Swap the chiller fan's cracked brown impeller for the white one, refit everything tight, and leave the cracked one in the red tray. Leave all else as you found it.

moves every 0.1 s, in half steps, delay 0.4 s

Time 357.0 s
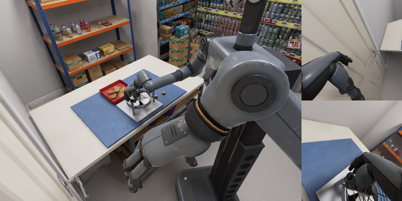C540 R458695485501600500406501535030t517523624i526570625m506570624r487540567e564654512 L502581297500600500599500512096t517513622i529394623m506393625r482393621e591594284

R500498503497404500500
R498496504497406500500
R500496503497400500500
R500496500497392500500
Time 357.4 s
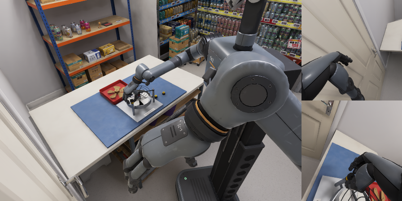C540 R458695483501600501410501456030t517523624i526570625m506570624r487540567e561635528 L501581297500600500599500512096t517513622i529394623m506393625r482393621e591594284

R502496499497388500500
R500496500497386500500
R500498500500386500500
R500498500502394499500t500504500i500497500m500497500
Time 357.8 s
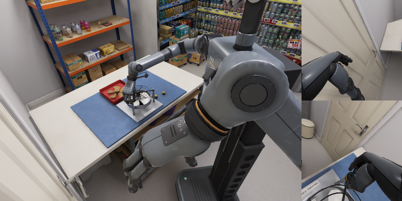C540 R458695484500600501462501408030t517523624i526570625m506570624r487540567e548626529 L501581297499600500599500512096t517513622i529394623m506393625r482393621e591594284

R501498502502410499500t500506500i500495500m500496500
R501496502502434499500m500496500
R501498502502466499500t500500499i500495500m500496500
R502498499t499499499i500495500m500496500
